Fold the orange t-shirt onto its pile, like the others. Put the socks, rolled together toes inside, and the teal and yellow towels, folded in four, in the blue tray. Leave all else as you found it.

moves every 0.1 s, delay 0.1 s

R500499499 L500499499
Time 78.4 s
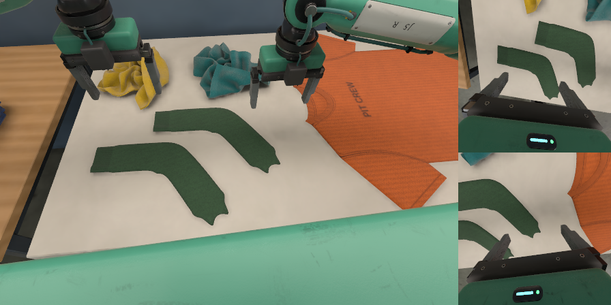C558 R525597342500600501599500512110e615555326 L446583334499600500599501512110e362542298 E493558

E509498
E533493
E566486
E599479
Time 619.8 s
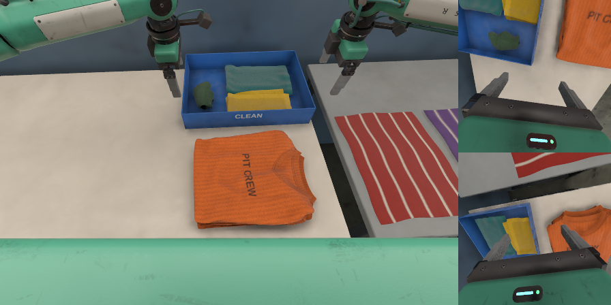C557 R566605377499599511504511401110e630539303 L460607374500599511504511401110e379551321 E500557

R509485479 L469489477
R509484478 L469488477
R508484477 L469488476
R509483478e509494485 L468487476
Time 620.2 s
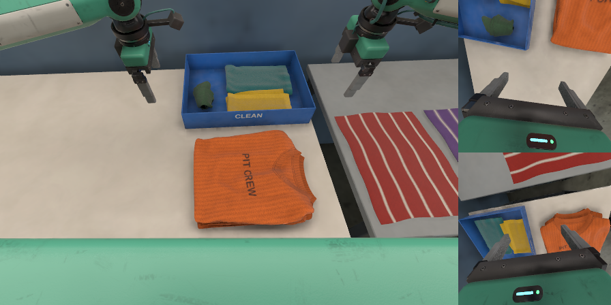C557 R570599368499599511504511401110e636538296 L446602365500599511504511401110e366550311 E500557

R509484478 L468488476
R509484478 L469488477e477496472
R507488483 L476491482
R503494491 L489495491
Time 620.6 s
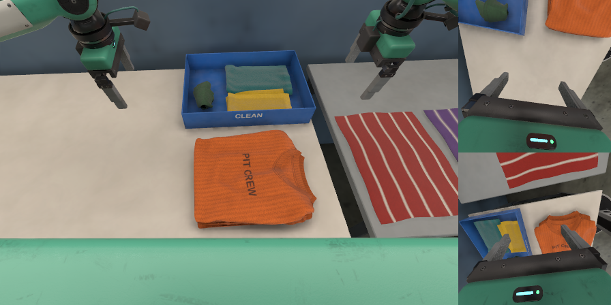C557 R574592359499599511504511401110e641536288 L432597355500599511504511401110e354549298 E500557

L498499498
R500500501
hold
hold
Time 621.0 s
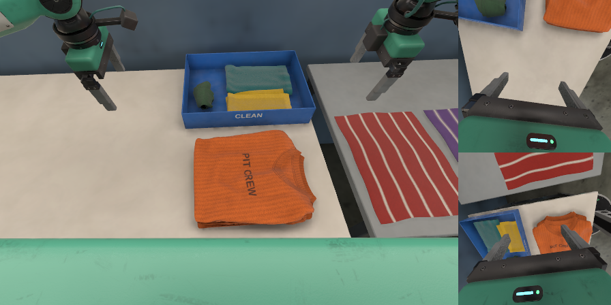C557 R575591357499599510504510401110e642536286 L430596353499599510504510401110e352549296 E500557

hold
hold
L501499499
hold
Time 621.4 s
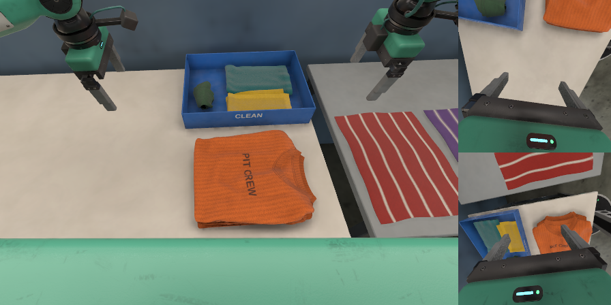C557 R575591357499599510504510401110e642536286 L430596353499599510504510401110e352549296 E500557

R500499499
hold
hold
hold
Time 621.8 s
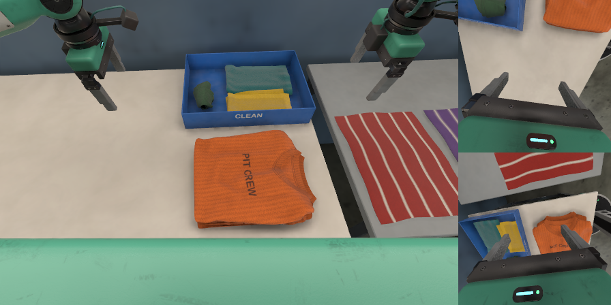C557 R575591357499599510504510401110e642536286 L430596353499599510504510401110e352548296 E500557

hold
hold
hold
hold
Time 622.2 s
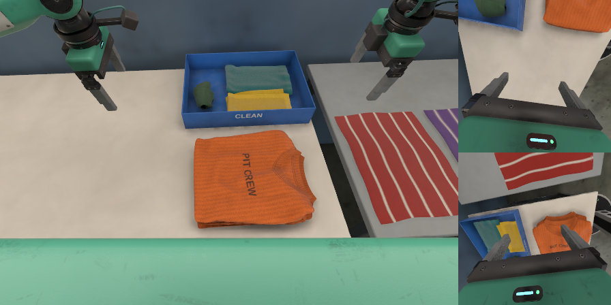C557 R575591357499599510504510401110e642536286 L430596353499599510504510401110e352548296 E500557

done
